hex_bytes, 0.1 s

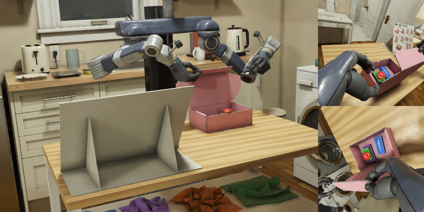R 153 254 1665, 74 14 65, 15 92 -36, 0, tips 16 40 123, 23 51 125, 7 52 124, -10 43 56, -22 41 51. L 400 283 1799, -78 59 -20, -19 8 98, 36, tips 15 -21 124, 23 -72 125, 6 -72 125, -10 -40 66, -21 -39 59. Base. Camera 494, -1 23 97, 100 5 0

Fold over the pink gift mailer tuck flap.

8047E67FE7E5805799FFF8008008008008008008008008008008008008008008008008008008008008009F1800800800800800800800800800800800800800800800800800800
